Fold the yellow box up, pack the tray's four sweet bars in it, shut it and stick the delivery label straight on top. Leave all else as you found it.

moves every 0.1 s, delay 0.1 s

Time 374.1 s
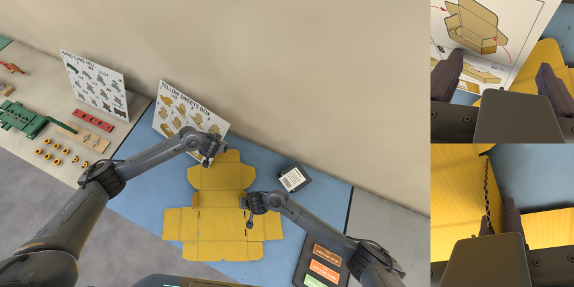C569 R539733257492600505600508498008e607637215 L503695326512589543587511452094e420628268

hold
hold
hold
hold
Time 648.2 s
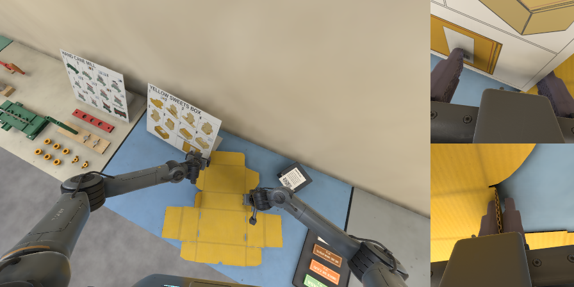C569 R543734261489599504599511494009e608636215 L481727318509584554595509471094e407630260

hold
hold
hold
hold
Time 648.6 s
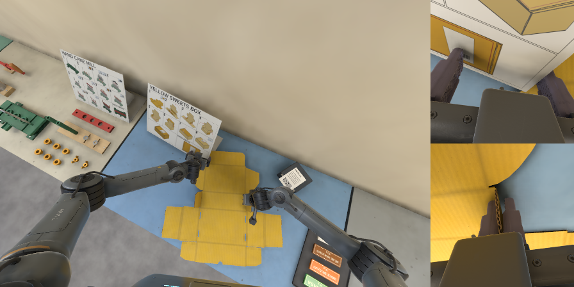C569 R543734261489599504599511494009e608636215 L481727318509584554595509471094e407630260

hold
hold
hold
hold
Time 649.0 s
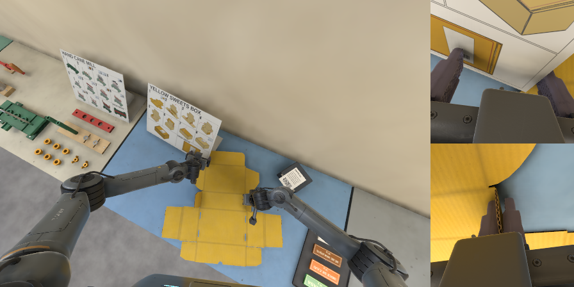C569 R543734261490599504599511494009e608636215 L481727318509584554595509471094e407630260

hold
R515505489
hold
hold
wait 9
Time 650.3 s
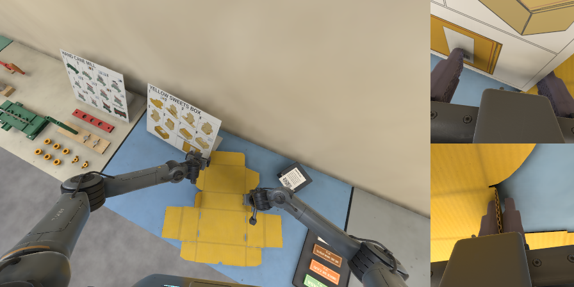C569 R543734261489599504599511494009e608636215 L481727318509584553595508471094e407630260

R516505489
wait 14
R515505490
R515505490499502495500
L484504510
hold
hold
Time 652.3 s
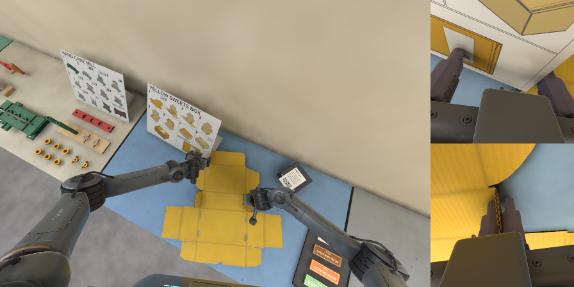C569 R543734261489599504599511494009e608636214 L481727318509584553595508471094e407630260

hold
L485505510
hold
hold
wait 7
